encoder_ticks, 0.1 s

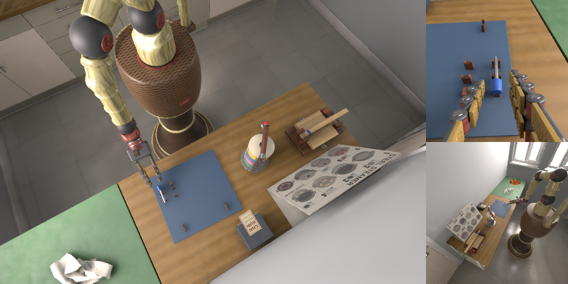R joints 61 9 96 69 127 51 6, 414 -332 77, 80 -16 -58, -20 -98 0, 35. Torso joints 440. Base. Camera 762 -248 1164, -29 21 -94, 60 80 -1
2740,2151,3139,2829,3489,2626,2119,35,440,0,0,2048

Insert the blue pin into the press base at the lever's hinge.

2724,2209,3098,2827,3516,2634,2102,35,440,0,0,2048
